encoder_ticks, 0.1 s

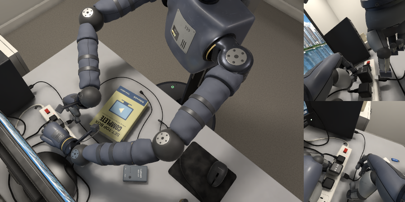R joints 77 1 -95 71 52 -99 156, 597 9 60, 27 19 -95, 20 -97 -14, 24, tips 16 19 106, 16 74 108, 6 44 74, -10 40 66, -21 39 60. L joints 79 26 -113 58 18 30 72, 677 35 66, 18 -54 -82, -44 71 -56, 0, tips 11 -45 121, 21 -50 126, 6 -43 68, -10 -42 61, -22 -41 55. Torso joints 620. Base. Camera 565 522 1028, -27 -40 -88, -89 45 7
2929,2059,964,2852,2642,916,3825,24,16,19,106,16,74,108,6,44,74,-10,40,66,-21,39,60,2945,2340,765,2709,2252,2392,2864,0,11,-45,121,21,-50,126,6,-43,68,-10,-42,61,-22,-41,55,620,0,0,2048

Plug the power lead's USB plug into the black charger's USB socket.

2923,2061,936,2916,2577,884,3930,24,16,19,106,16,74,108,6,44,74,-10,41,65,-21,39,60,2945,2341,765,2712,2252,2389,2862,0,13,-45,121,20,-49,125,6,-43,69,-11,-42,60,-21,-41,55,620,0,0,2048
